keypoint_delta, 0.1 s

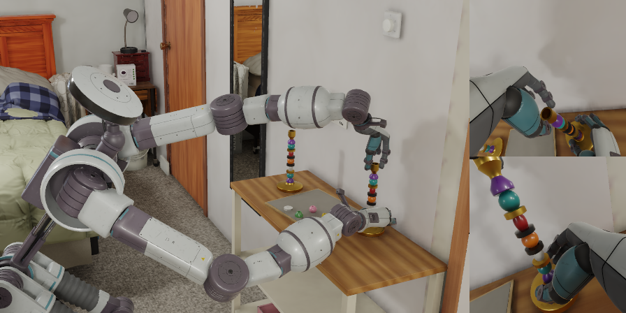R 487 927 1895, 11 56 82, 99 -12 -5, 59, tips 22 18 153, 30 98 155, 6 97 155. L 479 715 1894, 0 100 0, -67 0 -74, 11, tips 8 -36 154, 35 -80 155, 9 -55 87. Base. Camera 1787, 0 34 94, 100 0 0

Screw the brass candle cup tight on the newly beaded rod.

R501506500504500499495502500t496502500i500500500m500499500 L501501500496499496504499505t512503499i488498500m500500500 B500500500
